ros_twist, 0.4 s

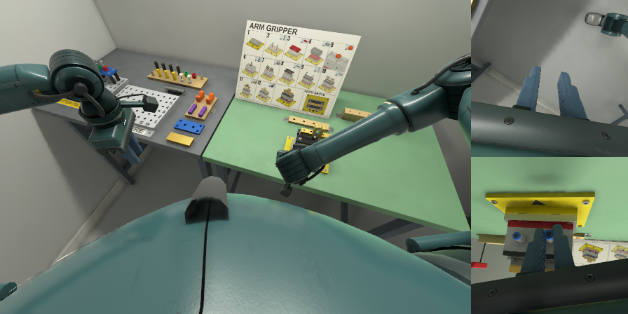R 422 -254 66, 56 -47 -68, 41 87 -26, 11. L 399 211 182, 0 0 -100, -100 -1 0, 24. Base. Head -6 55. Camera 101 -8 557, 57 -6 -82, -11 -99 0

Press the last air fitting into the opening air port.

right_twist: {linear: {x: 0.021, y: -0.009, z: -0.001}, angular: {x: 0.00, y: 0.00, z: 0.00}}
right_gripper: {position: 0.000}
left_twist: {linear: {x: 0.000, y: 0.000, z: 0.000}, angular: {x: 0.00, y: 0.00, z: 0.00}}
left_gripper: {position: 0.024}
cmd_vel: {linear: {x: 0.000, y: 0.000}, angular: {z: 0.000}}
head: {pan: 0.00, tilt: 0.00}
